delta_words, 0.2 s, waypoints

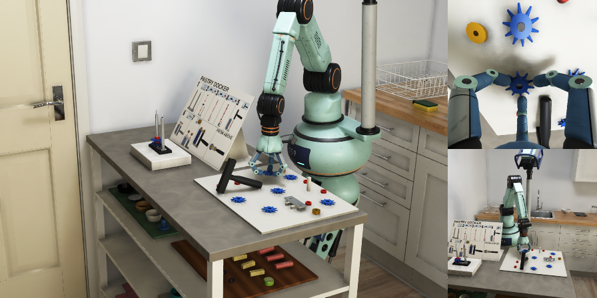R 164 822 2066, 0 100 0, -21 0 -98, 40, tips 0 -29 132, 24 14 131, -24 14 131. Base. Camera 1717, 0 33 94, 100 -1 0

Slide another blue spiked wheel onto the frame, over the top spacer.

R left 1 up 44 away 1 tipaway 0 close 15t500503499i496497499m504498499
